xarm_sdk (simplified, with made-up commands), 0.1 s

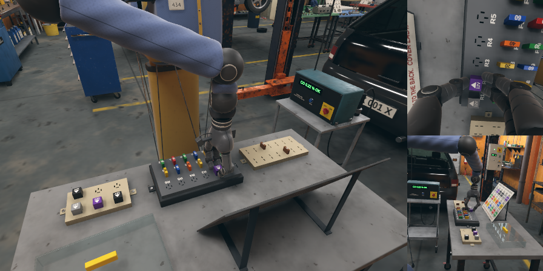R 729 -118 69, -3 0 -100, -100 -1 3, 23, tips 0 -23 175, 15 23 178, -15 22 178. Base. Camera 1257 -403 620, -75 33 -57, 40 92 0
arm.set_servo_cartesian([729.4, -117.5, 68.9, 178.4, -0.1, -89.3])
arm.set_gripper_position(129)
arm.move_thumb(0.0, -22.9, 175.4)
arm.move_index(15.2, 23.1, 177.6)
arm.move_middle(-15.2, 22.5, 177.9)
base.move(0.0, 0.0, 0.0)

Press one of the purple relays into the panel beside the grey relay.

arm.set_servo_cartesian([729.5, -117.2, 71.2, 178.5, -0.1, -89.3])
arm.set_gripper_position(158)
arm.move_thumb(0.0, -24.9, 175.3)
arm.move_index(15.2, 25.0, 177.6)
arm.move_middle(-15.2, 24.3, 177.8)
